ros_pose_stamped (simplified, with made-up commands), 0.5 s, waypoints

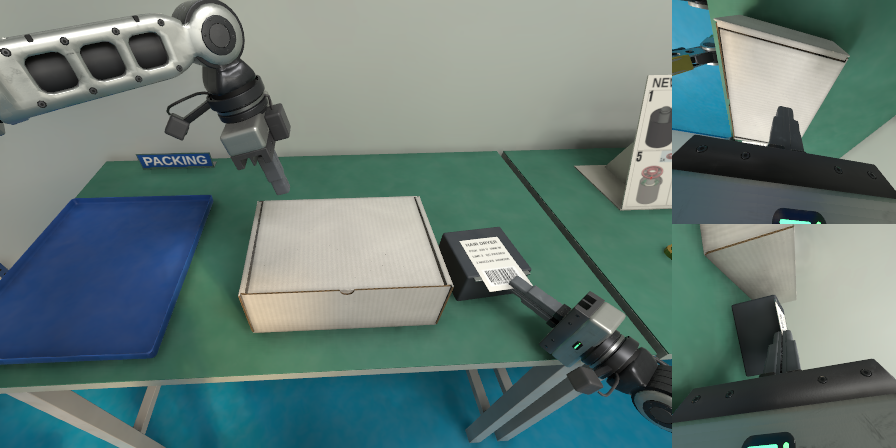R 402 -325 76, 85 53 0, 0 0 100, 0. L 513 51 220, 0 -26 -97, 100 -2 0, 0. Base. Head -4 44. Camera 122 -6 510, 72 -5 -69, -7 -100 0
right_pose: {position: {x: 0.4024, y: -0.3250, z: 0.0764}, orientation: {x: 0.344, y: 0.618, z: 0.617, w: 0.344}}
right_gripper: {position: 0.0001}
left_pose: {position: {x: 0.5125, y: 0.0513, z: 0.2205}, orientation: {x: 0.709, y: 0.693, z: -0.092, w: 0.092}}
left_gripper: {position: 0.0000}
base: {forward: 0.0000, left: 0.0000, turn_left: 0.000}
head: {pan: -0.069, tilt: 0.767}

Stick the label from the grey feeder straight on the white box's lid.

right_pose: {position: {x: 0.4015, y: -0.3261, z: 0.1005}, orientation: {x: 0.344, y: 0.619, z: 0.617, w: 0.344}}
right_gripper: {position: 0.0000}
left_pose: {position: {x: 0.5126, y: 0.0513, z: 0.2204}, orientation: {x: 0.709, y: 0.693, z: -0.092, w: 0.092}}
base: {forward: 0.0002, left: -0.0001, turn_left: 0.000}
